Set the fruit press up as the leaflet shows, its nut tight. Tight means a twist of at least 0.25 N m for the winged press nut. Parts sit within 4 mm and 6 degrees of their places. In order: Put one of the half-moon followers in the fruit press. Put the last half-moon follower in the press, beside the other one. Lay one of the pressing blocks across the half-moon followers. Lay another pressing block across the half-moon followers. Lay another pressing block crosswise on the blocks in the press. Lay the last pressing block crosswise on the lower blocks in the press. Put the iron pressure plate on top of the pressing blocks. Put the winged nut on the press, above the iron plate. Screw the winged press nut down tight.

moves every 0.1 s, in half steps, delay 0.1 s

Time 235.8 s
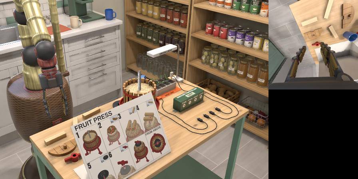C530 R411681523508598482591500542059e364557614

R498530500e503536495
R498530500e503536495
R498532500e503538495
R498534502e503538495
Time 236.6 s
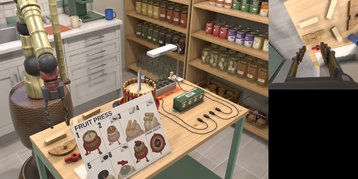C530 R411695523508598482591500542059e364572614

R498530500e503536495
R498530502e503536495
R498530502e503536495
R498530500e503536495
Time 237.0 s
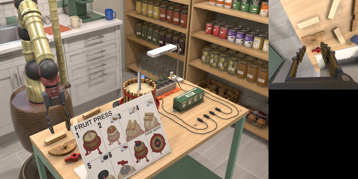C530 R411702523508598482591500542059e364579614

R498530500e503536495
R498528500e501534496
R498522502e502532498
R498516502e500528500
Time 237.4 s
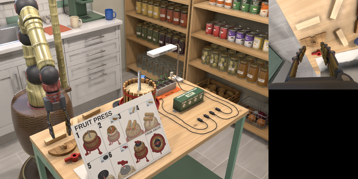C530 R411709523508598482591500542059e364586614

R498508502e502518498
Re504510497
hold
hold
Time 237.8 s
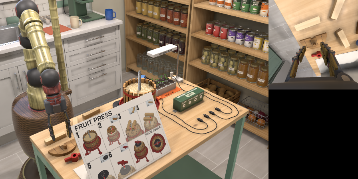C530 R411712523508598482591500542059e363590615

hold
R509516494
R516534489
R514544489
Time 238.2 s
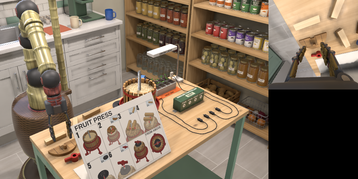C530 R412714522508598482591500542059e364590614

R507542493
R501536496500500500500
R501530496
R499518496
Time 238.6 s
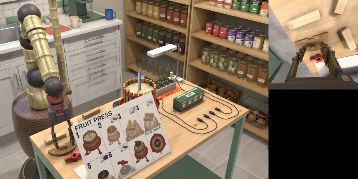C530 R414723520508598483591500542059e368593607

hold
R498498500
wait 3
R500500500
hold
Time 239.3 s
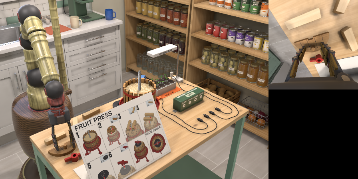C530 R414725520508598483591500542059e369594606

hold
R500500500
hold
hold
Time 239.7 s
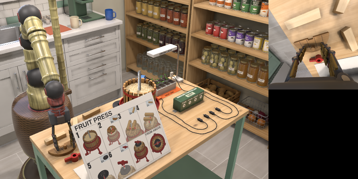C530 R414725520508598483591500542059e369594605

R498500500498500500460
R498500500498500500460
R498500500500500500460
hold
R498500500498500500460
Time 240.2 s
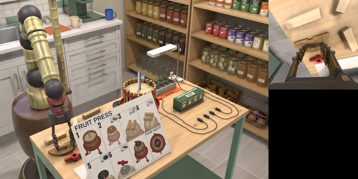C530 R414725520508598483591500542056e369594605

R498502500498502500460
R498502502498500500467
R498502502500500502500
hold
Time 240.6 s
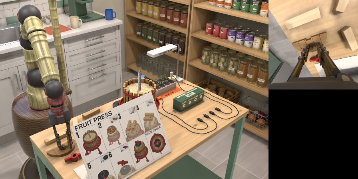C530 R414725520509598482591500542027e369594605

hold
hold
hold
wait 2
R500476502
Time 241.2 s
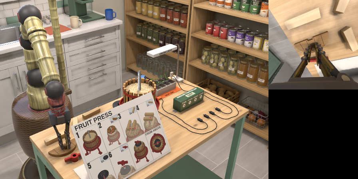C530 R414725520508598483591500542014e369594605

R507452503
R528428509
R550422515
R568420518
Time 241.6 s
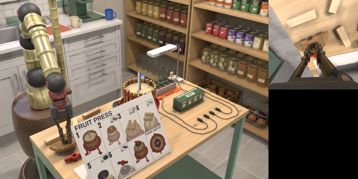C530 R418715521508598482591500542014e368592609

R576422517
R578424516
R580426516
R582428518
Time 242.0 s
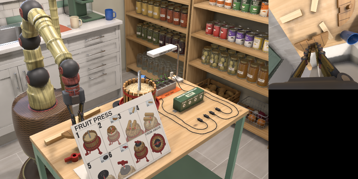C530 R434699524507598482591501542014e370590612

R582430518500500498500
R582432518
R583434520
R585434521
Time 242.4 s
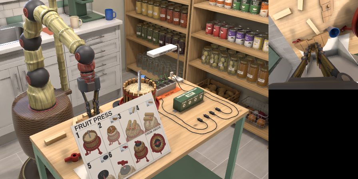C530 R452685528507598482591501542014e375589612

R585436523
R586440525
R585442529
R585446533
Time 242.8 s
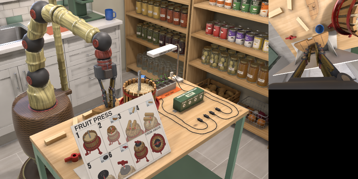C530 R471673533507598482591501542014e383590610

R584448538
R585452544
R584458550
R583464556
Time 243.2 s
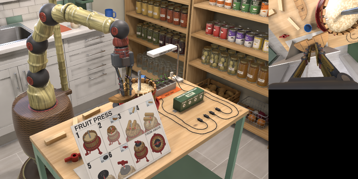C530 R490663542507598482591501542014e393593609

R580472563
R574484572
R566496575
R553508570
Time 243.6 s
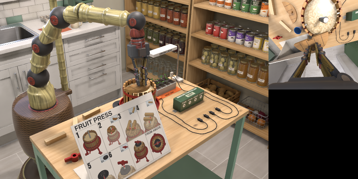C530 R507659556507598482591501542014e405597610

R537516558502500498500
R519518537
R508516521
R501508508
